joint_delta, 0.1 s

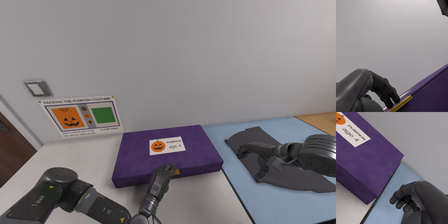R joints 46 76 -36 131 70 -71 31, 395 -280 991, 0 0 -100, 94 34 0, 68, tips 15 6 124, 21 88 125, 4 88 126, -13 89 122, -28 91 109. L joints 57 36 -115 122 -60 -83 109, 396 25 886, 79 -31 -53, -49 19 -85, 16, tips 15 -32 124, 24 -63 125, 6 -63 126, -10 -40 66, -21 -39 59. Torso joints 294. Base. Head 6 30. Camera 101 8 1407, 84 9 -53, 10 -99 -1

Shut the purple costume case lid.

R500500500500500500500499t500500501i500500500r500499500l500500500 L494503495509491493495507t500503500i500498500m500497500r500500500l501500500 B500500500
